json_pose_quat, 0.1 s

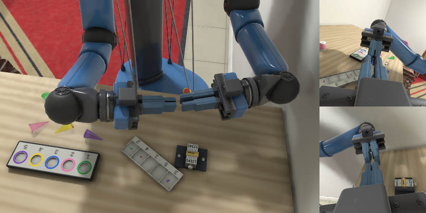R 543 -224 153, 33 93 -15, 93 -35 -11, 2. L 557 -189 157, -28 -96 -1, -95 28 13, 9. Camera 840 -395 635, -51 25 -82, 45 89 0
{"right": {"position": [0.543, -0.224, 0.153], "rotation": [0.405, -0.644, -0.401, -0.511], "gripper": 0.002}, "left": {"position": [0.557, -0.189, 0.157], "rotation": [0.591, 0.461, -0.539, 0.384], "gripper": 0.009}}

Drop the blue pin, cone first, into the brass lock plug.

{"right": {"position": [0.541, -0.218, 0.155], "rotation": [0.430, -0.619, -0.385, -0.532], "gripper": 0.003}, "left": {"position": [0.553, -0.184, 0.153], "rotation": [0.621, 0.433, -0.525, 0.388]}}
